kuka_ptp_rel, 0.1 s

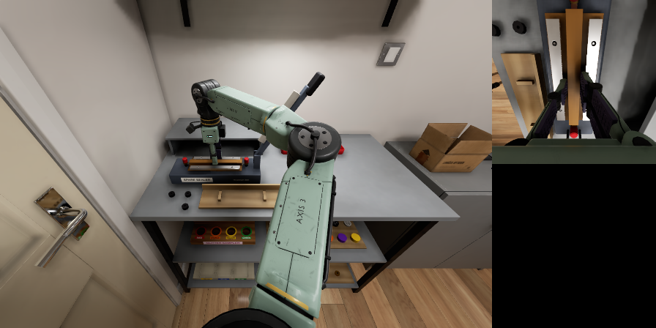R joints 28 109 -90 77 -72 94 -40, 801 124 93, 0 0 -100, 100 0 0, 21. Torso joints 617. Base. Head 0 38. Camera 242 1 509, 78 1 -62, 1 -100 0

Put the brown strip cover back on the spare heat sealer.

PTP_REL {A1 0.03, A2 -0.17, A3 -0.13, A4 0.17, A5 -0.13, A6 -0.21, A7 0.08}
GRIP(15.5)
